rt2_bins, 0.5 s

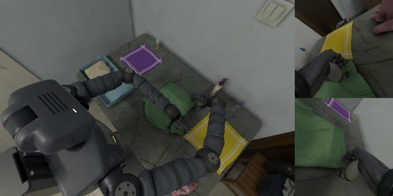R 672 -129 32, 0 0 -100, 34 94 0, 33, tips 15 23 124, 21 70 126, 4 71 125, -12 72 122, -28 74 109. L 469 -192 26, 0 0 -100, -46 89 0, 25, tips 15 -27 124, 21 -67 126, 4 -67 126, -12 -67 122, -28 -69 109. Base. Camera 190 -210 876, 27 35 -90, 76 -65 -2

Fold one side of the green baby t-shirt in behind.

0 128 128 117 128 128 128 167 128 128 128 128 128 128 128 128 128 128 128 128 128 128 128 128 128 122 128 128 128 190 128 128 128 128 128 128 128 128 128 128 128 128 128 128 128 128 128 128
